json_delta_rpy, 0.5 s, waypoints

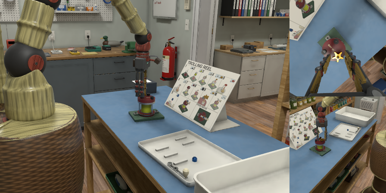R 614 192 142, 0 0 -100, -81 -59 0, 50. Camera -143 -969 553, 53 79 -30, 84 -55 2

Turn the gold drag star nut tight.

{"arm": {"position": {"x": -0.4, "y": 0.7, "z": 0.0}, "rotation": {"roll": -0.2, "pitch": -0.1, "yaw": 12.3}, "grip": 0.24}}
